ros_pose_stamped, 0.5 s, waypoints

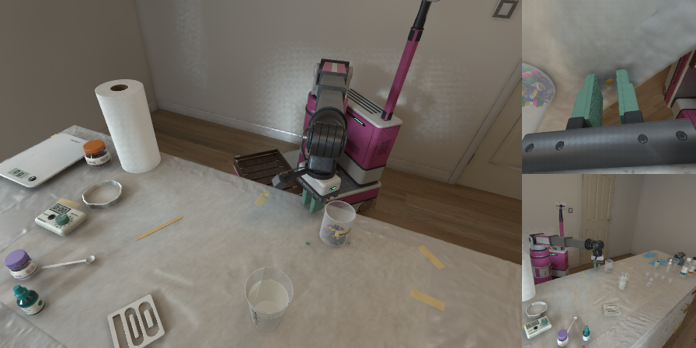R 524 822 21, 0 1 -100, 14 -99 -1, 20. Camera 842 1231 521, -30 -71 -64, -93 36 3
pose: {position: {x: 0.5244, y: 0.8220, z: 0.0211}, orientation: {x: -0.998, y: -0.070, z: 0.000, w: 0.004}}
gripper: {position: 0.0198}

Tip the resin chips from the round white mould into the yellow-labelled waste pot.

pose: {position: {x: 0.5251, y: 0.8220, z: 0.0110}, orientation: {x: -0.998, y: -0.070, z: 0.000, w: 0.004}}
